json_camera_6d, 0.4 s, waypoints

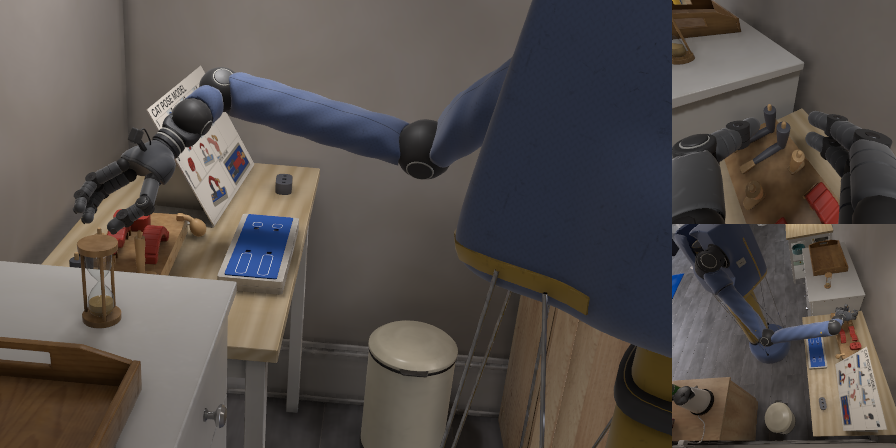R -427 -15 1495, -56 73 -40, -79 -30 54, 62, tips 0 -44 177, 15 41 178, -15 41 178. Base. Camera 801, 6 -91 -41
{"arm": {"position": [-0.427, -0.015, 1.495], "rotation": [-0.268, -0.617, -0.740, -0.787, -0.303, 0.538], "gripper": 0.062, "thumb": [0.000, -0.044, 0.177], "index": [0.015, 0.041, 0.178], "middle": [-0.015, 0.041, 0.178]}, "base": [0.000, 0.000, 0.000]}

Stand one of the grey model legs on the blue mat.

{"arm": {"position": [-0.436, -0.003, 1.494], "rotation": [-0.268, -0.602, -0.752, -0.798, -0.299, 0.524], "gripper": 0.063, "thumb": [0.000, -0.044, 0.177], "index": [0.015, 0.041, 0.178], "middle": [-0.015, 0.041, 0.178]}, "base": [0.000, 0.000, 0.000]}
